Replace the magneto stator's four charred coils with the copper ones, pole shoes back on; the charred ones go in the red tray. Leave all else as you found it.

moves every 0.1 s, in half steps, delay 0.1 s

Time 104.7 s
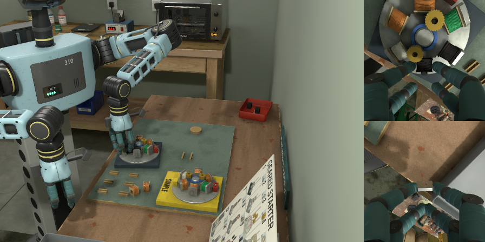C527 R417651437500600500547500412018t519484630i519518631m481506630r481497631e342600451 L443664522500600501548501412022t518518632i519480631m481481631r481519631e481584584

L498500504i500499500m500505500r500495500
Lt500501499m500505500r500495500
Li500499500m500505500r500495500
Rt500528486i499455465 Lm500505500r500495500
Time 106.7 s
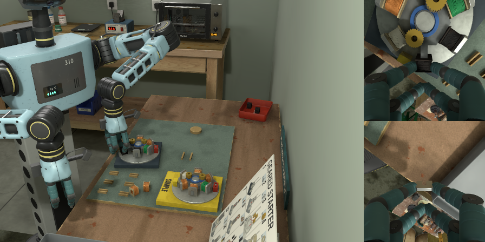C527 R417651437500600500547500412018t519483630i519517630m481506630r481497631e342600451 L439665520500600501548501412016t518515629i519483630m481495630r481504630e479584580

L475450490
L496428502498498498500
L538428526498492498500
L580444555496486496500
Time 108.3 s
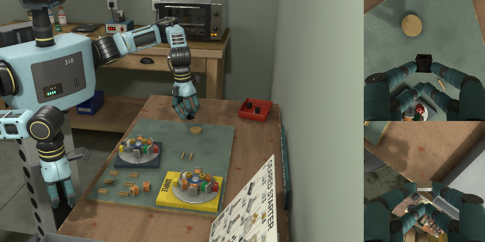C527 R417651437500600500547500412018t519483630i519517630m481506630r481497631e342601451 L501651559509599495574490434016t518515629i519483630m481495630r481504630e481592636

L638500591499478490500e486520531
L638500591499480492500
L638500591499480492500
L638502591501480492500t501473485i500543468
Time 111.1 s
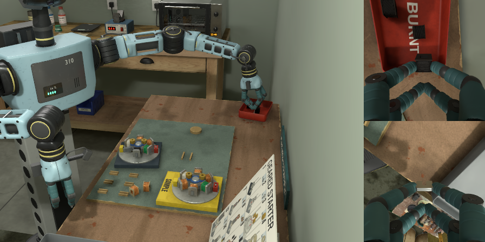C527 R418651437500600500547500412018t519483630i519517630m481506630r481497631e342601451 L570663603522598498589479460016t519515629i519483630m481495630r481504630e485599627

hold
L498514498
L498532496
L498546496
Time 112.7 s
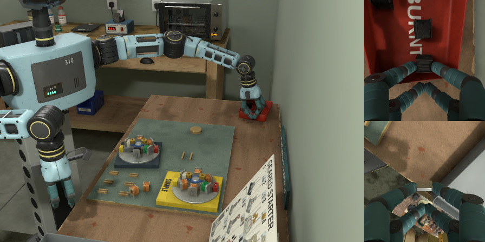C527 R418651437500600500547500412018t519483630i519517630m481506630r481497631e342601451 L570674602522598498589479460020t518517630i519481630m481494631r481507631e486603624

Lt500509500i500492500m500485500r500514500
Lt500507501i500496501r500513501
Lt500501501i500501500m500492500
L496486500t501497501r500504500
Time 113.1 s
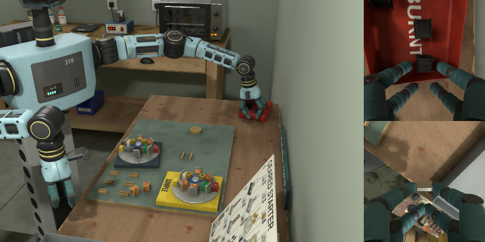C527 R418651437500600500547500412018t519483630i519517630m481506630r481497631e342601451 L570674602522598498589479460035t518526630i519474631m481481631r481519631e486603624

L496466500
L492440495i500501500
L485416487500502502500t500499500
L461422460t500501500i500499500m500498500r500502500
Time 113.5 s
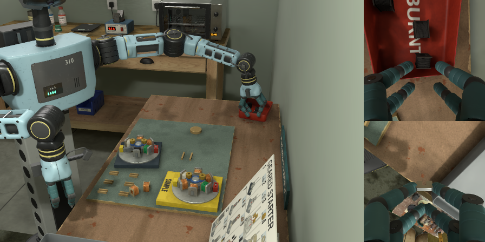C527 R418651437500600500547500412018t519483630i519517630m481506630r481497631e342601451 L570669602522598498589479460030t519523631i519476631m481477631r481523631e486601625

L429448424500506504500
L403478396500508506500
L390492381500510506500
L386498375501510508500
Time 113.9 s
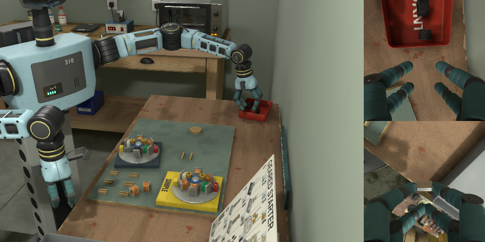C527 R418651437500600500547500412018t519483630i519517630m481506630r481497631e342601451 L561660592520598498588481457032t519524631i519476631m481476631r481524631e483597631

L386498375501510508500
L384500375501510508500
L384500375501512508500
L384500375501512508500
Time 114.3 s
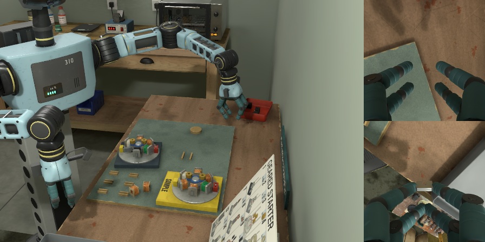C527 R418651437500600500547500412018t519483630i519517630m481506630r481497631e342601451 L542659571517598498586484452032t519524631i519476631m481476631r481524631e484595631

L384500375501510508500e516480431
L386500375501510508500e515478419
L386500375501510508500e512480409
L384500375501510508500e508482403
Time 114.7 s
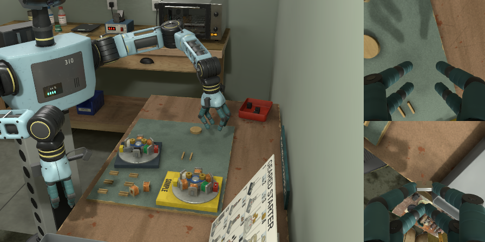C527 R418651437500600500547500412018t519483630i519517630m481506630r481497631e342600451 L521659547513599498583488446032t519524631i519476631m481476631r481524631e486591617

L384500375501510508500
L384500375501510508500
L386500375501510508500
L386500375501510508500
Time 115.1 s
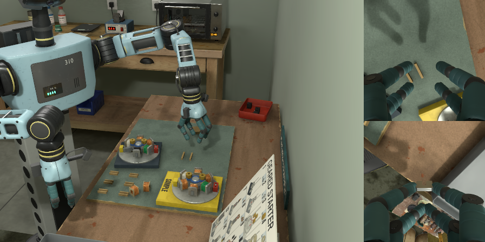C527 R417651437500600500547499412018t519483630i519517630m481506630r481497631e342601451 L504659529510600498581491442032t519524631i519476631m481476631r481524631e486589604

L386500375501510508500
L386500375501512508500
L386500377501512508500e448508373
L386500377500510506500
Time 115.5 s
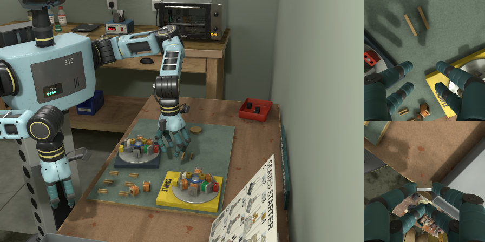C527 R417651437500600500547500412018t519483630i519517630m481506630r481497631e342601451 L485659508506600499577495437032t519524631i519476631m481476631r481524631e482589584

L386500377498510506500
L388502381498510506500
L397506389498510506500
L414514409
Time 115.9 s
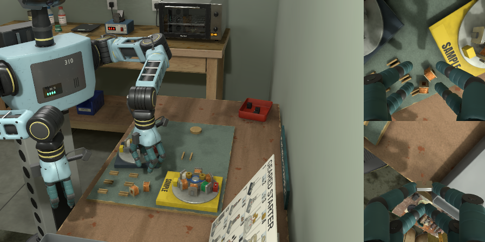C527 R417651437500600500547500412018t519483630i519517630m481506630r481497631e342601451 L466659487502600500573499432032t519524631i519476631m481476631r481524631e470592563

L438522436498504502500
L461522462498502502500
L481516483
hold
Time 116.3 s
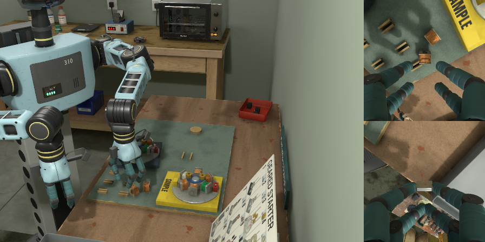C527 R417651437500600500547500412018t519483630i519517630m481506630r481497631e342601451 L454662473500600501571501430032t519524631i519476631m481476631r481524631e455598549

hold
hold
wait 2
L502498506
hold
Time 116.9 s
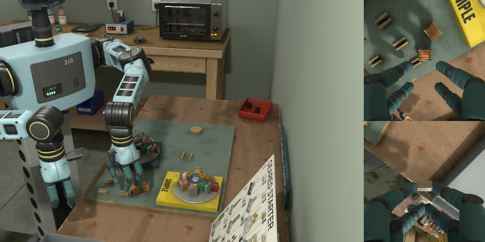C527 R417651437500600500547500412018t519483630i519517630m481506630r481497631e342601451 L453663473500600500571500430032t519524631i519476631m481476631r481524631e455599549

L504498506
L502500506
hold
hold
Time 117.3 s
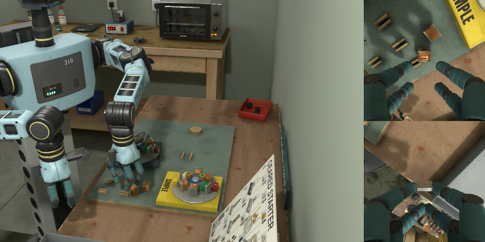C527 R417651437500600500547500412018t519483630i519517630m481506630r481497631e342601451 L454663473500600500571500430032t519524631i519476631m481476631r481524631e456598549

L498498504
L498506504
L498522504
L500540506500502498500
L500548504
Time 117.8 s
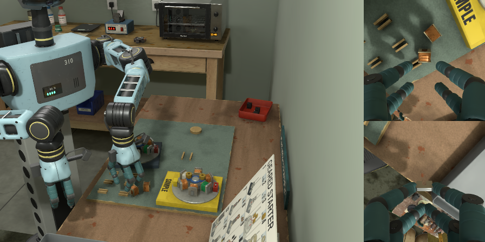C527 R417651437500600500547500412018t519483630i519517630m481506630r481497631e342601451 L454664473500600500571500430032t519524631i519476631m481476631r481524631e456599549

L500542504t500495500i500504500m500504500r500495500
L498526504
L498512504t500495500m500504500
Lt500495500i500504500m500504500r500495500
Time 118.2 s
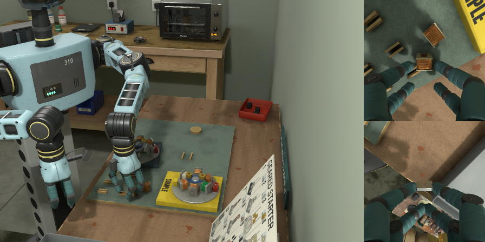C527 R417651437500600500547500412018t519483630i519517630m481506630r481497631e342601451 L454672473500600500571500429027t519521631i519478631m481478631r481522631e455603549

Lt500495500i500504500m500504500r500495500
L500498504t499500500m500504500
Lt500501500i500499500m500504500r500495500
Lm500504500r500495500
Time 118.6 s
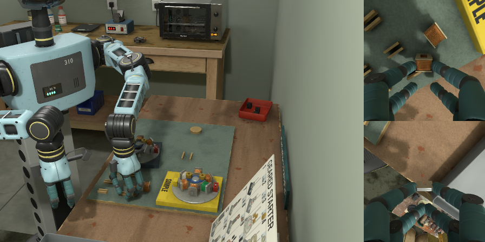C527 R417651437500600500547500412018t519483630i519517630m481506630r481497631e342601451 L454672473500600500571500429020t519517631i519480631m481482631r481517631e455603549

Lm500504500
Lm500504500r500495500
Lm500504500r500495500
Lm500504500r500495500
